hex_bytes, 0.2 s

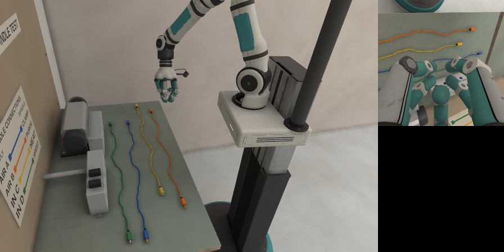R -69 574 1067, 6 91 -41, -62 -29 -73, 25, tips 0 -24 147, 24 -8 147, 10 13 147, 12 -17 93, -15 -5 147. Base. Camera 904, 4 56 83, 100 -7 0

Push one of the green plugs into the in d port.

8A19A9A1A7C88D8A13D81800800800800800800800800800800800800800800800800800800
